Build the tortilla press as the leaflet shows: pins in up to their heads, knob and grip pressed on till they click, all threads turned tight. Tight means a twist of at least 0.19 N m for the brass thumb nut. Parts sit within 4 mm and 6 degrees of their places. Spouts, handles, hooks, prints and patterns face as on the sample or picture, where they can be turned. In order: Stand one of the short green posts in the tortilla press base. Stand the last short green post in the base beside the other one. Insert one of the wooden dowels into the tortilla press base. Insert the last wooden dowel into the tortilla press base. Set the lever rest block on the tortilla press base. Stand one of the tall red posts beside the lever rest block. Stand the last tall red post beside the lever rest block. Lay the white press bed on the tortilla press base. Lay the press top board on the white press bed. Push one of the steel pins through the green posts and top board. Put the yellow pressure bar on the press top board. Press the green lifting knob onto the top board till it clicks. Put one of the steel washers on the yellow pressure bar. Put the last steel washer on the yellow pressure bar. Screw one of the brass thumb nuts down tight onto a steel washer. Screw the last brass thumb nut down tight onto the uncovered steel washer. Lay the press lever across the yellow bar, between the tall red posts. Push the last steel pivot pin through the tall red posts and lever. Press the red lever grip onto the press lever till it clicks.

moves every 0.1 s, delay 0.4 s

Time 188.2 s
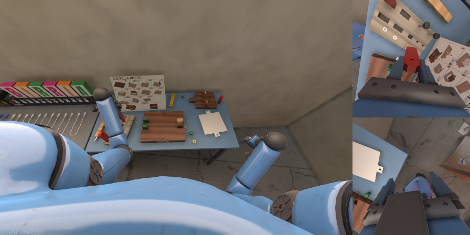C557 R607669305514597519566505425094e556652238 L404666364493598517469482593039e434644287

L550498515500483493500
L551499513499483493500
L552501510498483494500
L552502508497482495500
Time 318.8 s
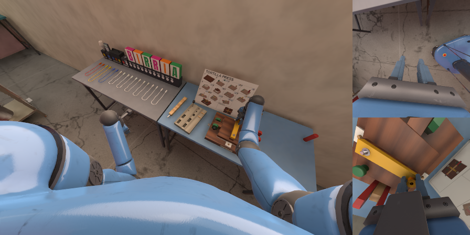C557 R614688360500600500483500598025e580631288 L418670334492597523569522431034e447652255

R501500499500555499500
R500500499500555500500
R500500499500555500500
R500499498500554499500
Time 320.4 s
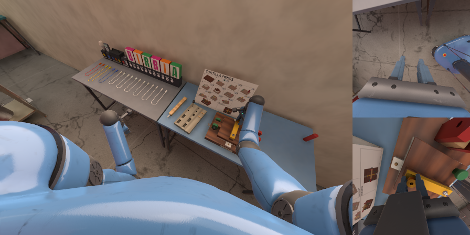C557 R615688360500600500499500400025e580631288 L418670334492597523569522431034e446652256

R500499500500554499500
R500499500501554499500
R500499500501551499510
R500499500500537500507
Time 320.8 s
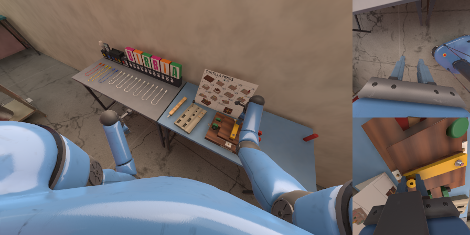C557 R615688360500600500426500433025e579631288 L418670334492597523569522431034e446652256

R501499500500520500500
R501499500500509499500
hold
hold
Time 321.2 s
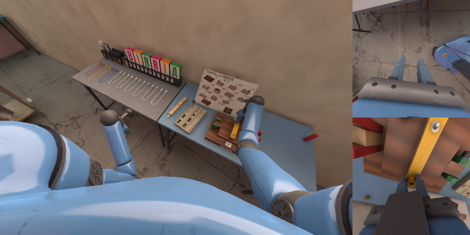C557 R614688360500600500400500508025e579631288 L418670334492597523569522431034e446652256

hold
hold
hold
R500500500500477500500
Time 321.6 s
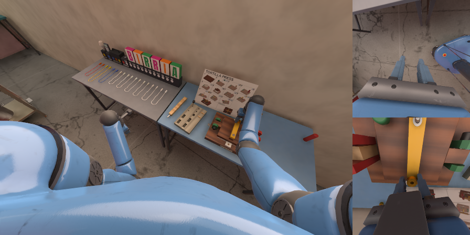C557 R615688360500600500404500527032e579631288 L418670334492597523569522431034e446652256

R500500500500454500500
R500500500500446501500
R500499500500446501500
R500499500500446500500
R500500500500446500500
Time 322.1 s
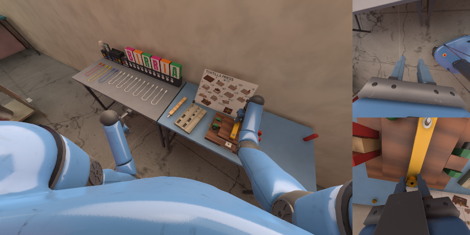C557 R615688360500600500400500502032e579631288 L418670334492597523569522431034e446652256

R500500500500446500500
R500499500500446500500
R500500499500446500500
R500500499499446500500
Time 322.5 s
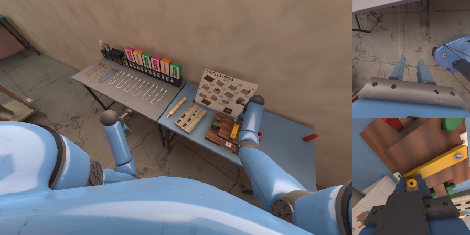C557 R615688360500600500431500428032e579631288 L418670334492597523569522431034e446652256

R500500500499446500500
R500499500500447500500
R500499500500447501500
R500500500500446500500
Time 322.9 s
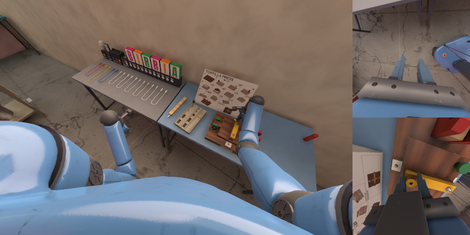C557 R615688360500600500507500400032e579631288 L418670334492597523569522431034e446652256

R500500500500446500500
R499500499499446500500
R500499500499446500500
R500499500500446500500
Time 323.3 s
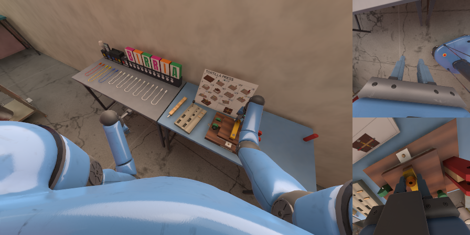C557 R615688360500600500578500437032e579631288 L418670334492597523569522431034e446652256

R500500500500446500500
R500500499500446500500
R500499500500446500500
R500500500500446500500
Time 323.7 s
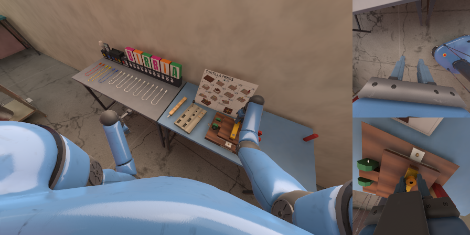C557 R615688360500600500599500515032e579631288 L418670334492597523569522431034e446652256

R500500500500447500500
R500500500499447500500
R500499500499446500500
R500499500500446500500
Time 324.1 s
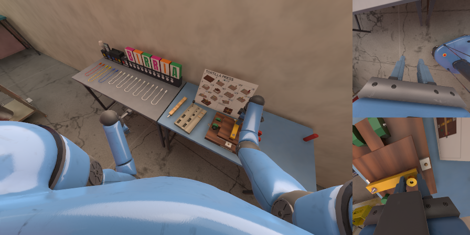C557 R615688360500600500555500583032e579631288 L418670334492597523569522431034e446652256

R500500499500446500500
R500500499500449500468
R500500500500464500500
R500500500500480500500
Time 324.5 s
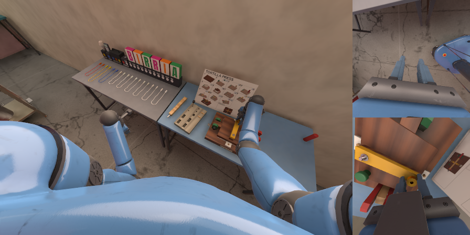C557 R615688360500600500476500597032e579631288 L418670334492597523569522431034e446652256

R500499500500491500500
hold
hold
hold
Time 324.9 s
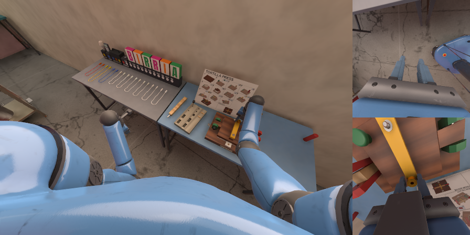C557 R615688360500600500423500563027e579631288 L418670334492597523569522431034e446652256

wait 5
R501499499500523500500
R501499499500546500500
R501499500500553500500
R500498500500554500500
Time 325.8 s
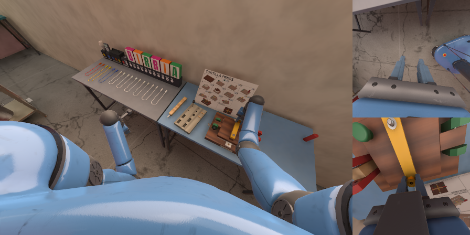C557 R615688360500600500420500560023e579631288 L418670334492597523569522431034e446652256

R501498500500554500500
R501498500500554500500
R501498499501554499500
R500498499501554499500
